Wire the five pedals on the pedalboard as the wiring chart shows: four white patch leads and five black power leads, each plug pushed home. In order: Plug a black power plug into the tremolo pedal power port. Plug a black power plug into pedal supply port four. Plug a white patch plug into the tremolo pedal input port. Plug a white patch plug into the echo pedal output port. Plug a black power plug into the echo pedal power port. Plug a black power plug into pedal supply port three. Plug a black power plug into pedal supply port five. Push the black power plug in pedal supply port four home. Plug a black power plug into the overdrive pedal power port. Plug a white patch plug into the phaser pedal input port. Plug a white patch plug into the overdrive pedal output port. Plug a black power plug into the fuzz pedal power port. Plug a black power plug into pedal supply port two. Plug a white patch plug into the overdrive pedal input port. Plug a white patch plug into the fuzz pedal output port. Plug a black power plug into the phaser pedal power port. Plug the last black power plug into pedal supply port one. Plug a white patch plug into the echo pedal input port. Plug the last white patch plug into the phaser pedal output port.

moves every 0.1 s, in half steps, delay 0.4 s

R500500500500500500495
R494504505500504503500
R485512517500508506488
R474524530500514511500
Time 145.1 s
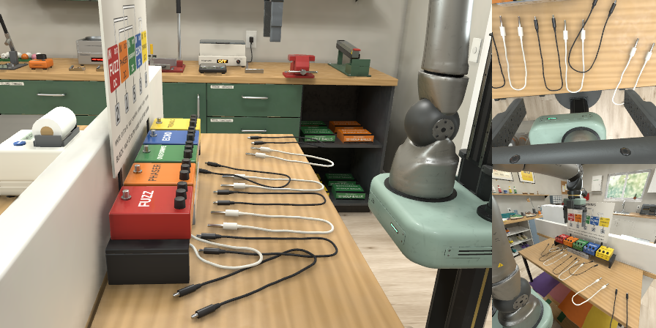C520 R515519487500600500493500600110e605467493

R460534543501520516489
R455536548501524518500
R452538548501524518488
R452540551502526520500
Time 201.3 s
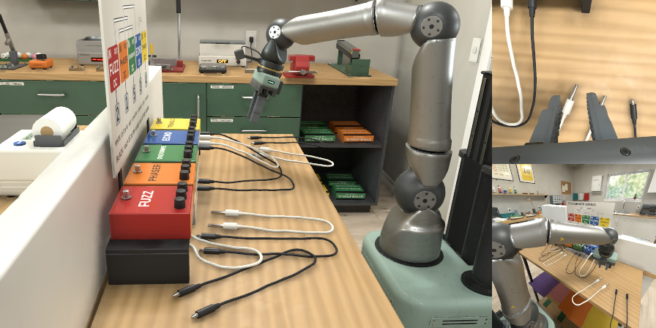C520 R508576540471595494480501598024e603510497

R506552541
R500544514
R497526500
R499508499
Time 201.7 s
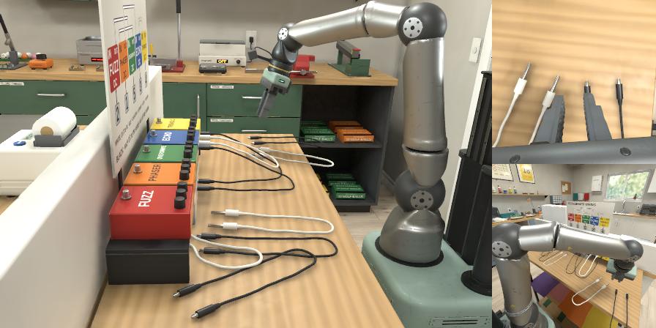C520 R514580560468594492477501597021e598511501

hold
hold
R497514500
R494530500500502500500
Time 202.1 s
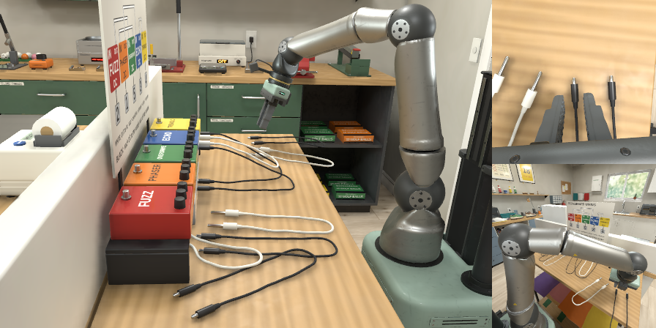C520 R515588564467594492477500597021e593512503

R493542498500504500500
R493546498500504500500
R494540500e477504499
R496528501
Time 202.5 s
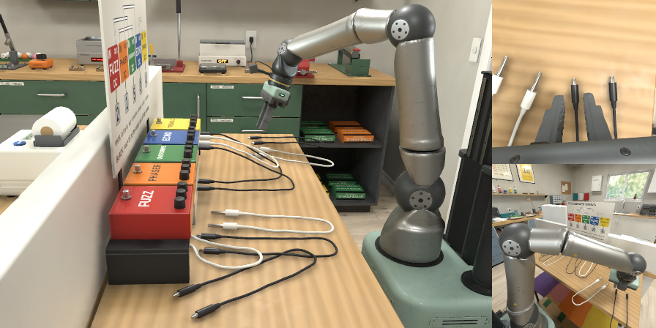C520 R514590563467594492477500597021e592512503

R499514499
hold
R500500500
R500500500500500500479
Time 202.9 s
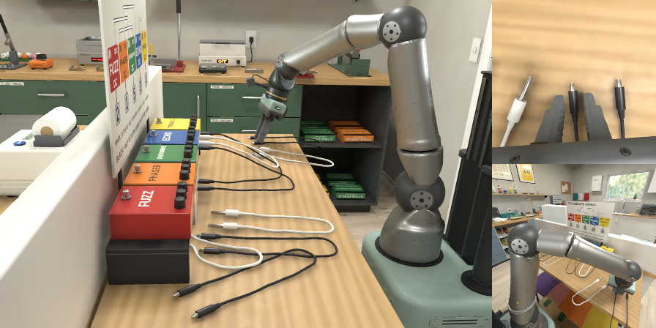C520 R513599563467594492479500598021e588513504

hold
hold
hold
R500498500
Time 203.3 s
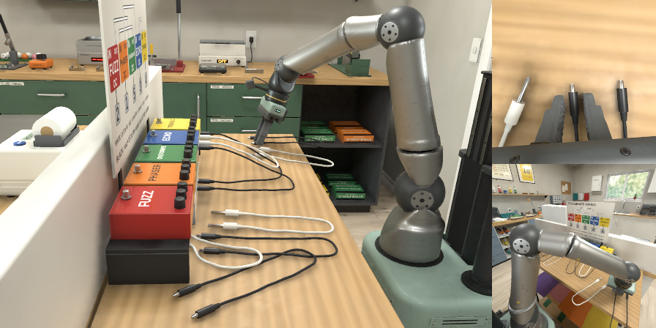C520 R513600563467594492479500598021e587513504

R501484501
R501466501
R504446502
R506434500
R506428500
